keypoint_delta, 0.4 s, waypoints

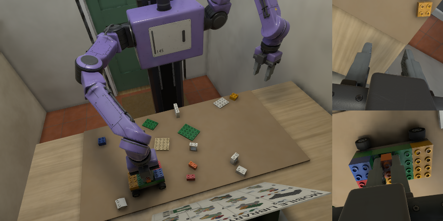R -133 672 339, 0 100 0, -97 0 -25, 14. L 368 578 746, 0 100 0, -56 0 83, 48. Base. Camera 754, -7 71 70, 100 10 0

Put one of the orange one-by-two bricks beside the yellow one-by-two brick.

R498512500486500496514500504 L500500500499500501500500501 B500500500
